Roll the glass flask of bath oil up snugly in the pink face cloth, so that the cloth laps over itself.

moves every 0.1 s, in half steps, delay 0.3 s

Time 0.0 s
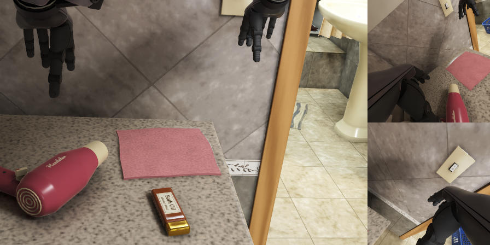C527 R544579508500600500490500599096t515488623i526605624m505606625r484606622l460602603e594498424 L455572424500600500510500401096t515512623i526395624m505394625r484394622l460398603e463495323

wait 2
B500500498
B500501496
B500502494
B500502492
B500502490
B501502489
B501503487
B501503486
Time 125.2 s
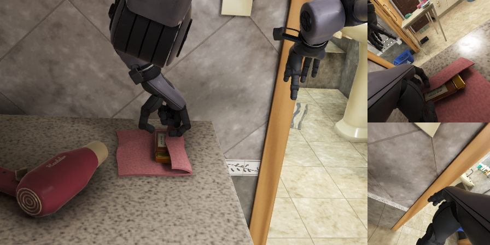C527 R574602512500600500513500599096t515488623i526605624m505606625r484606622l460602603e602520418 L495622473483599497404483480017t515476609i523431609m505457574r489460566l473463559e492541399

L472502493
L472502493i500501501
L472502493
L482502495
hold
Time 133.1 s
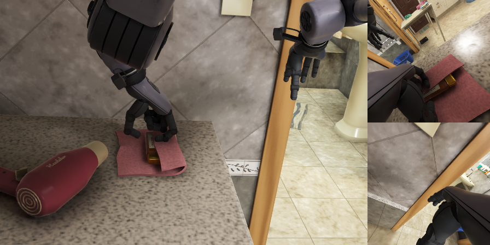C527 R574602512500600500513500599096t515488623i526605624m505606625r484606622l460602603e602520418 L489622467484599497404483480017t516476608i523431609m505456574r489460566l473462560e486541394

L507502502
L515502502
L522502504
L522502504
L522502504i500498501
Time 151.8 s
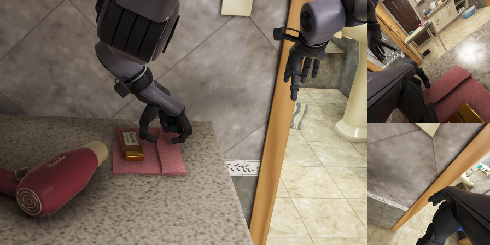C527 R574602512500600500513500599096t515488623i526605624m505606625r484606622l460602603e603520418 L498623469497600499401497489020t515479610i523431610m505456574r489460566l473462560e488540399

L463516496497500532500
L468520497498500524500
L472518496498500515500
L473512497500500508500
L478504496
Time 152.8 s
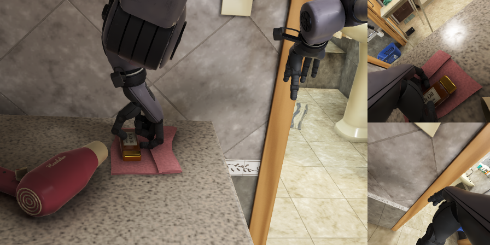C527 R574602512500600500513500599096t515488623i526605624m505606625r484606622l460602603e602520418 L482624467465594496407465489017t515476608i523432610m505456574r489460566l473462560e490542396

L544496503505500461500
L542496505505500461500
L537500502505500461500
L527506503505500461500
L517514501504500463500
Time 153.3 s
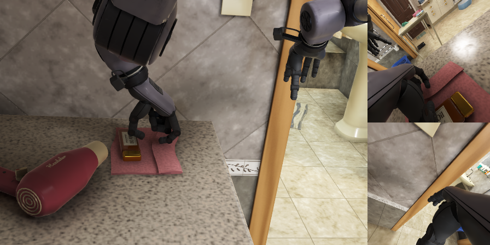C527 R574602512500600500513500599096t515488623i526605624m505606625r484606622l460602603e603520418 L494623468494600499401494488017t515476608i523431610m505456574r489460566l473462560e486540398

L508520503503500473500
L504522502501500486500
L503514500
L501506499
hold
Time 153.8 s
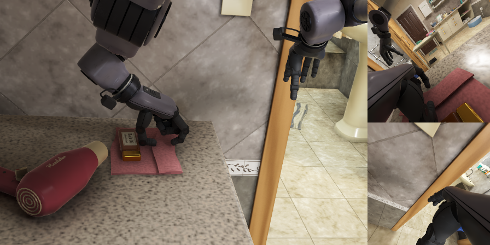C527 R574602512500600500513500599096t515488623i526605624m505606625r484606622l460602603e602521418 L499626469520598502403520489017t515476608i523431610m505456574r489460566l473462560e485537405

L503504497
Lt500502502
hold
L503496497500500503500t500507502i501496500
L500478497498500507500t500511502i501493500
L490468495498496513500t499516503i501490502
L473472497497486514500t500515504i501492504
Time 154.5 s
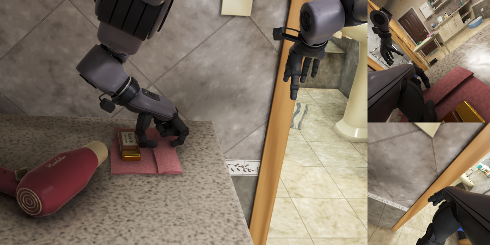C527 R574602512500600500513500599096t515488623i526605624m505606625r484606622l460602603e602520418 L499627469520598502403520489016t516475608i523431610m505456574r489460566l473462560e486536408

L459482497497478514500t500505503
L455490498498476513500t500498501
L453492496498474513500
L453494496497474514500t500497500
L456502497498478513500t500499500
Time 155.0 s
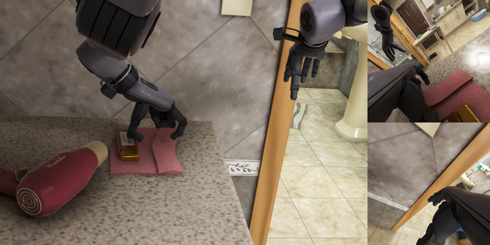C527 R574602512500600500513500599096t515488623i526605624m505606625r484606622l460602603e603520418 L494621468510599501403510480039t515492613i524420614m505456574r489460566l473462560e481538397

L462518497498488507500
L472530496
L484536501
L497532500
L503520500
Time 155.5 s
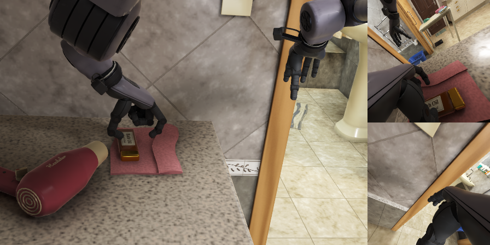C527 R574602512500600500513500599096t515488623i526605624m505606625r484606622l460602603e603521418 L481622467500600499408500462035t516488613i524420614m505456574r489460566l473462560e476537393

L500506500
hold
hold
L499500499t500497496i500503496
L496500498t500495496i500505496
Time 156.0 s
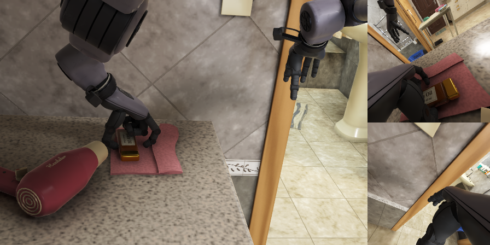C527 R574602512500600500513500599096t515488623i526605624m505606625r484606622l460602603e602520418 L480627467500600499408500462035t516488612i524420613m505456574r489460566l473462560e477537396

Lt500495497
L499498501t500495499i500504499
Lt500495500i500505500
Lt500494500i500505500
Li500505500
Lt500498499i500503499l500500499
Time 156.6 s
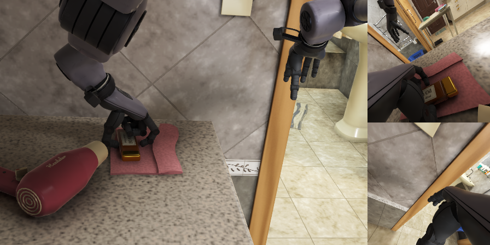C527 R574602512500600500513500599096t515488623i526605624m505606625r484606622l460602603e602520418 L480627467500600500408500462026t516482609i523426609m505456574r489460566l473462560e477537396

L500498500t501492497i500509496m500500498r500500497l500500498
L493490498500502500500t501485495i499514493m500500497l500500497
L486482497500504500500t502484495i499515493m500500497r500500497
L478488496500508500500t502483495i499516493m500500497r500500497l500500498
L476500495500510500500m500500497r500500497l500500498
L482510498m500500497r500500497l500500498
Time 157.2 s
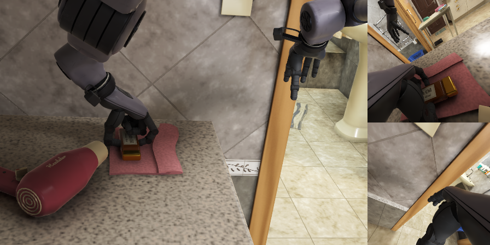C527 R574602512500600500513500599096t515488623i526605624m505606625r484606622l460602603e603520418 L479626467500600500407500463021t515479608i523429609m505456572r489460564l473462558e475536395

L492514500m500500497r500500497l500500498
L499512499
Lm500500497r500499497l500499498
hold
hold
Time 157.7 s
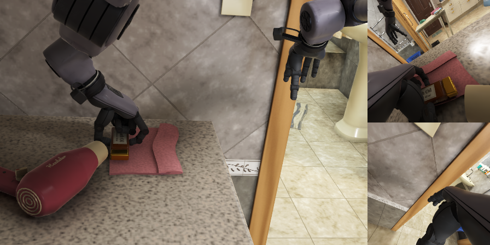C527 R574602512500600500513500599096t515488623i526605624m505606625r484606622l460602603e602520418 L475627466500600500406500467020t515478609i523429609m505456567r489460559l473462555e475535398

Lt502487496i499513495m500499499r500499499l500500499
Lt501496499i500505499m500499500r500500501
Lt500501500i500499500m500500501l500500501
Ll500500501
Lt500501500i500499500
Lt500501500i500499500
Lt500503500i500497500
Lt500505500i500496500
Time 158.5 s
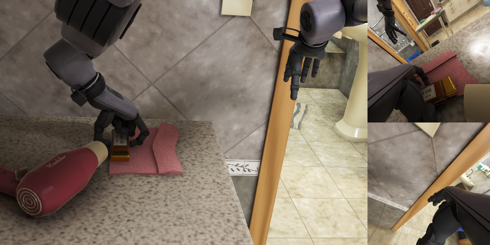C527 R574602512500600500513500599096t515488623i526605624m505606625r484606622l460602603e602520418 L475627466500600500406500467023t514479609i523428609m505456565r488459557l473462553e475535398

Lt500503500m500500501l500500501
Lt501501500m500501505r500501504l500501503
Lt501500500m500500506r500501506l500501504
Lm500500506r500501506l500501504
Lm500500504r500500504l500500503
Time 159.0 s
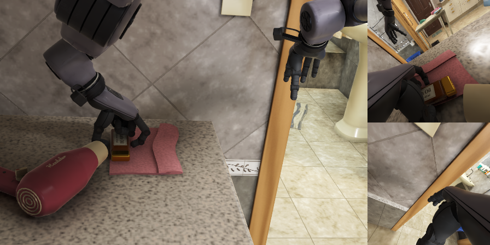C527 R574602512500600500513500599096t515488623i526605624m505606625r484606622l460602603e602520418 L475627466500600500406500467029t514484609i524424610m505456565r488459558l473462553e475535398

Lr500500503
L501498501
L503480500m500500501
L504462502500502500500
L507464502500514500500
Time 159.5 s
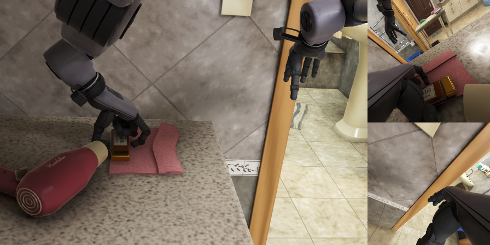C527 R574602512500600500513500599096t515488623i526605624m505606625r484606622l460602603e602520418 L475627466500600500406500467029t515484609i524423610m505457573r489460566l473462559e475535398

L513476505500524500500
L518486505500530500500
L518492505500528500500
L511496503499518499500
L504498502
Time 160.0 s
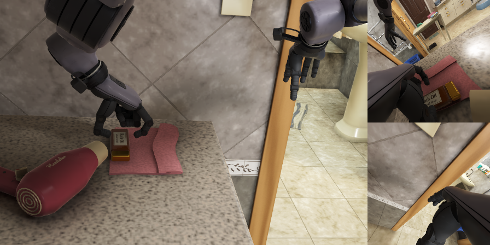C527 R574602512500600500513500599096t515488623i526605624m505606625r484606622l460602603e602520418 L476621467499600500403499475029t515484609i524423610m505457574r489460566l473462559e473535396

hold
hold
L523500498500500494500t500499500i500502500
L547502498502500490500t500496500i499505500
L561506496502500485500t500495500
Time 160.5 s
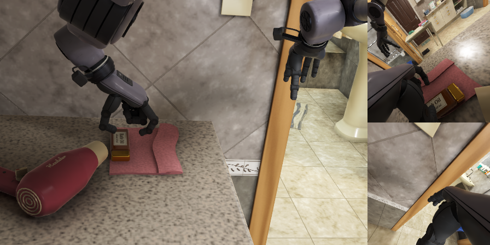C527 R574602512500600500513500599096t515488623i526605624m505606625r484606622l460602603e602520418 L479619467500600499401500489029t515484609i524423610m505457574r489460566l473462559e476535400

L558512496502500482500t500494500i499505500
L548522497504500480500i499504500
L541530498502500482500t500497500
L526520498501500486500t500498500
L510506502t501499499i500504499m500500499r500500499
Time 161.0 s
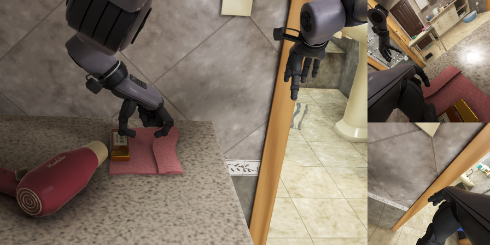C527 R574602512500600500513500599096t515488623i526605624m505606625r484606622l460602603e602520418 L491621467511599501401511489020t515478609i523429610m505457574r489460566l473462559e480537400

L500500500t500502500i500501500m500499500r500501500
Lt500501500i500501500r500501500
Lt500499500i500498500m500500501r500500501
Li500499500
Lt500499500
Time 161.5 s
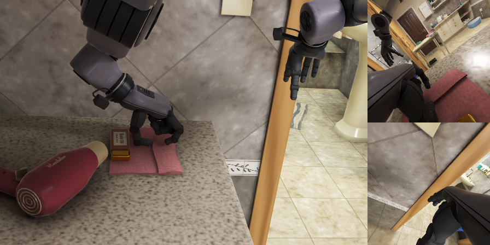C527 R574602512500600500513500599096t515488623i526605624m505606625r484606622l460602603e602520418 L496624467519598502402519489016t516476608i523433609m505457574r489460566l473462559e482537403

L500504500500500497500
L497506500
L496508501502500496500
L499508501502500496500
L499510501
L500510500
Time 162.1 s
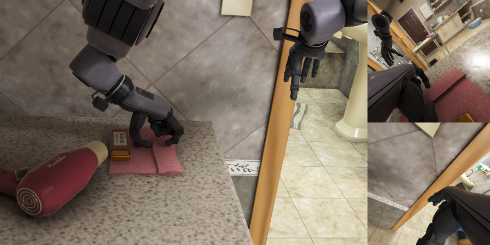C527 R574602512500600500513500599096t515488623i526605624m505606625r484606622l460602603e602520418 L496625466520598502403521489016t516476608i523432609m505456575r489460567l473462559e482536405

hold
L500498500
L501498499
Lt499501500
hold
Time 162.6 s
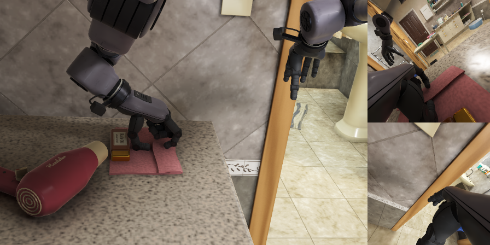C527 R574602512500600500513500599096t515488623i526605624m505606625r484606622l460602603e602520418 L495627467522598503403522489016t516475608i523432609m505456575r489460567l473462559e483535408

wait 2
L506500500
L513500502
L518500502
L517500501t500501501
L511500501
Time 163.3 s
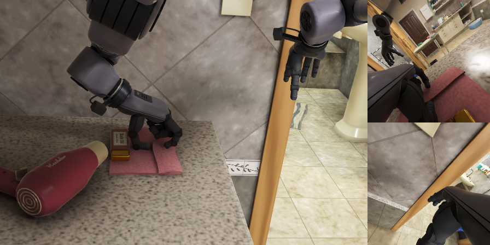C527 R574602512500600500513500599096t515488623i526605624m505606625r484606622l460602603e602520418 L496627467522598503403522489017t515476608i523432609m505456575r489460567l473462559e484536407

hold
Lt500499500
hold
hold
L506500500500500494500
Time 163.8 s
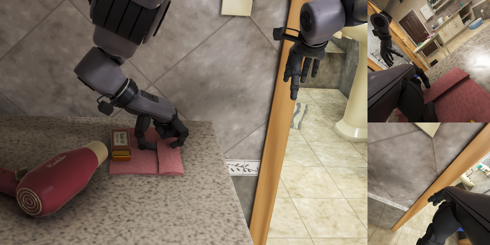C527 R574602512500600500513500599096t515488623i526605624m505606625r484606622l460602603e602520418 L499627467522598503403522489018t515477609i523432609m505456575r489460567l473462559e484536406

L510498502500500492500
L514498503500500492500
L517500501t500499499
L520500501t500498499
L518500499499500499500
L511500501
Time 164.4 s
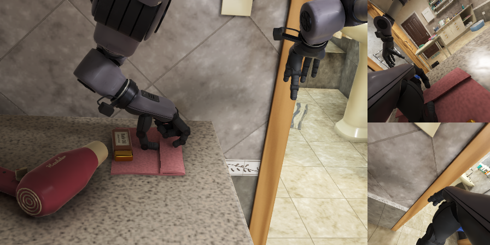C527 R574602512500600500513500599096t515488623i526605624m505606625r484606622l460602603e603520418 L501626467527596503404527489017t515476609i523432609m505456575r489460567l473462559e485536408

L504500502
Lt501499500
hold
hold
L496500498500500503500
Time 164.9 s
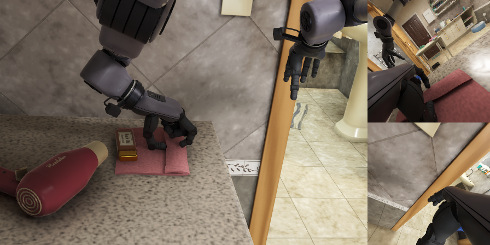C527 R574602512500600500513500599096t515488623i526605624m505606625r484606622l460602603e602520418 L504626468527596502404527489016t515475608i523432609m505456575r489460567l473462559e486536408

L492500500500500508500
L493504498499500511500
L497506500499500511500t500501500
L506506500500500508500
L510502502
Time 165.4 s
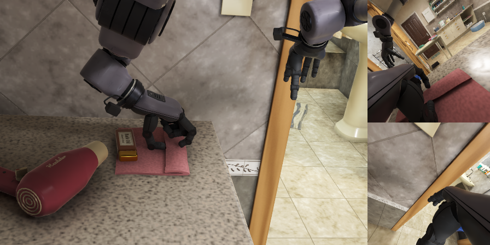C527 R574602512500600500513500599096t515488623i526605624m505606625r484606622l460602603e602520418 L503626467523597502403524489016t516475608i523432609m505456575r489460567l473462559e486537406

L514500501
L514500501
L514500501t499500501
L514500501
hold
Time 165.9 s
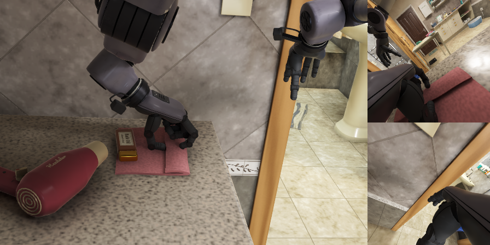C527 R574602512500600500513500599096t515488623i526605624m505606625r484606622l460602603e602520418 L504627468519598502402519489017t516476608i523432609m505456575r489460567l473462559e488539404

L506502500
hold
Lt501499500
L500500500
L503500500500500497500
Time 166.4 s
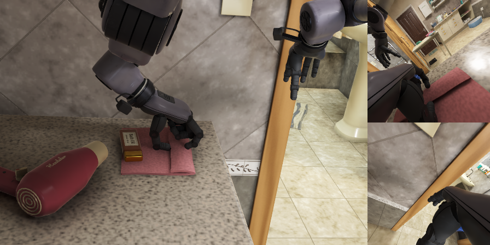C527 R574602512500600500513500599096t515488623i526605624m505606625r484606622l460602603e602520418 L507627468519598502402519489017t515476609i523432609m505456575r489460567l473462559e489539403

L506496500500500492500
L511494501500500492500
L513494502500500494500
L515496502500500494500
L515496502
L513496502500500497500
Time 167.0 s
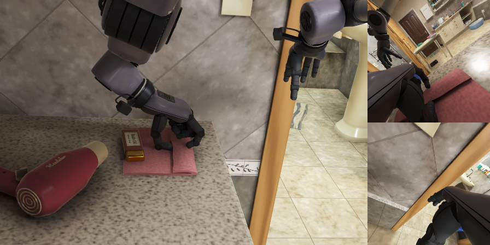C527 R574602512500600500513500599096t515488623i526605624m505606625r484606622l460602603e602520418 L508626468523597502403523489017t516476609i523432609m505456575r489460567l473462559e489539404

hold
hold
hold
hold
L513500502
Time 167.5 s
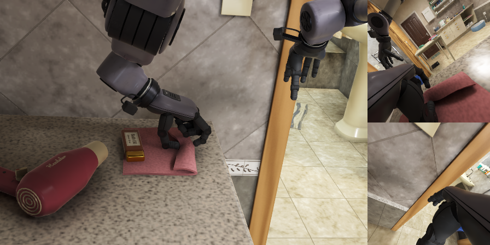C527 R574602512500600500513500599096t515488623i526605624m505606625r484606622l460602603e602520418 L511625468525597502404526489016t516475609i523432609m505456575r489460567l473462559e490539404

L525498507
L534498507
L535498509500500503500
L532500509
L534500507500500506500
L531502507500500506500
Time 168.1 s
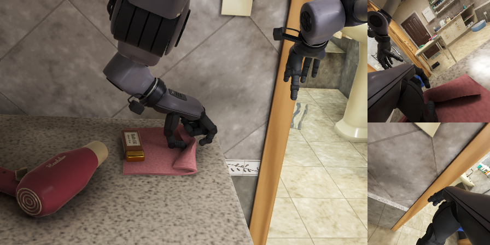C527 R574602512500600500513500599096t515488623i526605624m505606625r484606622l460602603e602520418 L515625469526597502404526489016t516475609i523432609m505456575r489460567l473462559e492540404

L532506506500500506500
L532508506500500506500
L534506504
L534504504500500503500
L532502503
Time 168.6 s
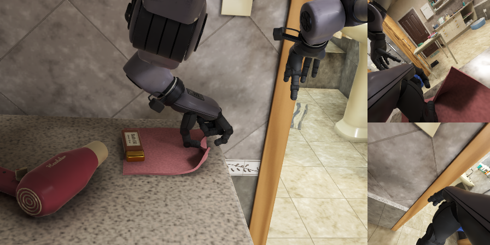C527 R574602512500600500513500599096t515488623i526605624m505606625r484606622l460602603e602520418 L524626472521598502403521489016t516475609i523432609m505456575r489460567l473462559e500541404

L527490503500500503500
L515478502498500507500t500500499
L487468504499500511500
L459466505499500514500
L433470507499500517500
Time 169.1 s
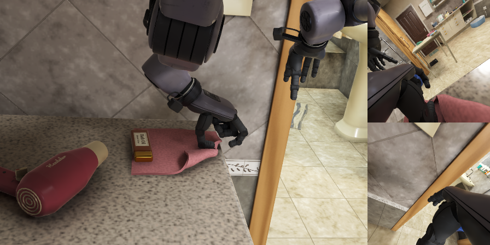C527 R574602512500600500513500599096t515488623i526605624m505606625r484606622l460602603e602520418 L531626473518598502402519489016t516476609i523432609m505456575r489460567l473462559e504542403

L425474509498500515500t500500501
L426478511498500515500
L437482509498500513500
L464488505
hold
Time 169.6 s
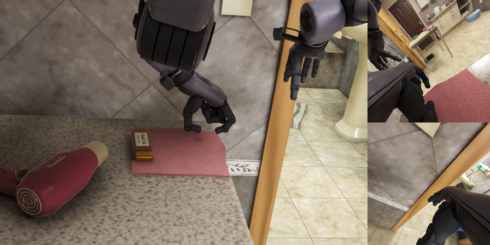C527 R574602512500600500513500599096t515488623i526605624m505606625r484606622l460602603e602520418 L520618474506600501401506489016t516476608i523432609m505456575r489460567l473462559e499543400

hold
hold
L478500496500494500500t500502500i500498501
L452498492500488500500t500506500i501494500
L434498490499484501500t500509501i501491500
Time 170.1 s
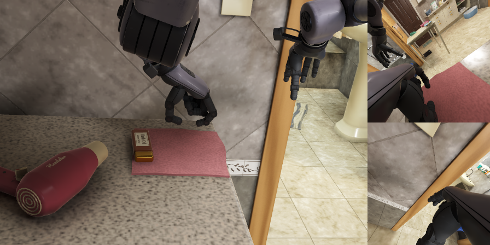C527 R574602512500600500513500599096t515488623i526605624m505606625r484606622l460602603e603520418 L511615475501600500401501489016t516476609i523432609m505456575r489460567l473462559e495542400

L435498491500482500500t500510504i501490504
L437498493500482500500
L438498492500484500500
L439498493500486500500
L445498493500486500500
